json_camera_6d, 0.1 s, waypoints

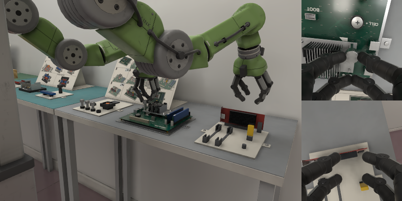R 335 -16 762, 29 80 52, 71 19 -68, 30, tips 18 -23 147, 18 23 147, -18 23 147, -18 -23 147. L -14 -9 968, 2 95 31, -86 -14 49, 14, tips 19 14 146, 18 -15 146, -18 -5 143, -18 5 143. Base. Camera 1192, 1 -97 -25
{"right": {"position": [0.335, -0.016, 0.762], "rotation": [0.644, -0.565, 0.515, 0.708, 0.185, -0.682], "gripper": 0.030, "thumb": [0.018, -0.023, 0.147], "index": [0.018, 0.023, 0.147], "middle": [-0.018, 0.023, 0.147], "ring": [-0.018, -0.023, 0.147]}, "left": {"position": [-0.014, -0.009, 0.968], "rotation": [-0.506, 0.281, -0.815, -0.862, -0.139, 0.487], "gripper": 0.014, "thumb": [0.019, 0.014, 0.146], "index": [0.018, -0.015, 0.146], "middle": [-0.018, -0.005, 0.143], "ring": [-0.018, 0.005, 0.143]}, "base": [0.000, 0.000, 0.000]}

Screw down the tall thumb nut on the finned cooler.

{"right": {"position": [0.335, -0.016, 0.762], "rotation": [0.656, -0.558, 0.508, 0.698, 0.192, -0.690], "gripper": 0.030, "thumb": [0.018, -0.023, 0.146], "index": [0.018, 0.024, 0.147], "middle": [-0.018, 0.024, 0.147], "ring": [-0.018, -0.024, 0.147]}, "left": {"position": [-0.011, -0.008, 0.965], "rotation": [-0.736, 0.231, -0.636, -0.676, -0.194, 0.711], "gripper": 0.000, "thumb": [0.019, 0.001, 0.141], "index": [0.018, 0.003, 0.138], "middle": [-0.018, 0.005, 0.138], "ring": [-0.018, -0.005, 0.138]}, "base": [0.000, 0.000, 0.001]}
